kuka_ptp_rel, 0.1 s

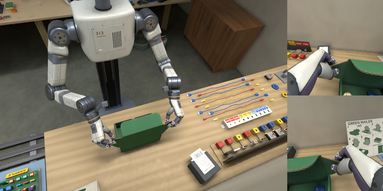R joints 12 22 -23 120 10 -66 71, 556 -116 180, 33 56 -77, 90 -42 8, 0, tips 15 38 124, 22 50 125, 4 52 125, -13 54 123, -28 50 109. L joints 8 24 -10 118 22 -64 56, 561 180 180, 30 -56 -77, -92 -38 -8, 0, tips 15 -39 124, 22 -51 125, 4 -53 125, -13 -54 122, -28 -51 109. Torso joints 759. Base. Camera 874 -139 1002, -52 26 -81, 35 93 7

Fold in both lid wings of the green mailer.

R: PTP_REL {A1 -0.71, A2 -2.63, A3 -0.64, A4 0.48, A5 -5.59, A6 -2.37, A7 2.44}
R: SET_thumb({thumb_x 0.1, thumb_y 2.1, thumb_z -1.5})
R: SET_index({index_x -0.3, index_y -1.8, index_z -1.2})
R: SET_middle({middle_x 0.0, middle_y -1.3, middle_z -0.2})
L: PTP_REL {A1 -0.65, A2 -2.66, A3 -0.56, A4 1.07, A5 -6.00, A6 -1.88, A7 2.84}
L: GRIP(0.5)
L: SET_middle({middle_x -0.2, middle_y 1.0, middle_z -0.2})
L: SET_little({little_x 0.0, little_y 1.7, little_z 0.0})
